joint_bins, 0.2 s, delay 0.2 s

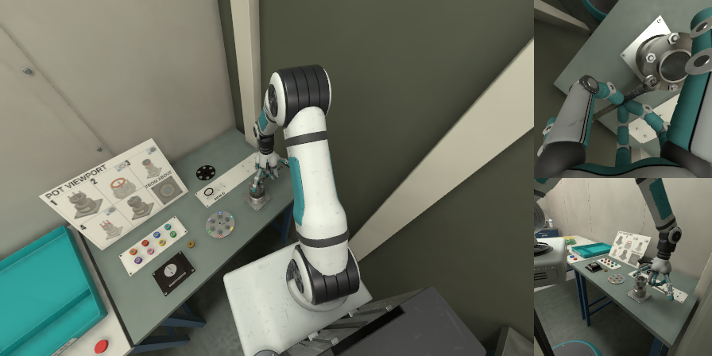R joints 9 39 104 -4 44 -21, 545 -91 115, -14 -3 -99, 96 24 -14, 8, tips 0 -12 132, 110 -36 130, 7 9 132, -7 10 132, -110 -36 130. Torso joints 807. Camera 11 156 885, 55 -24 -80, -40 -92 0

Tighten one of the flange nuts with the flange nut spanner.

130 127 130 131 127 142 0 128 128 128 128 128 128 128 128 128 128 128 128 128 128 128 128
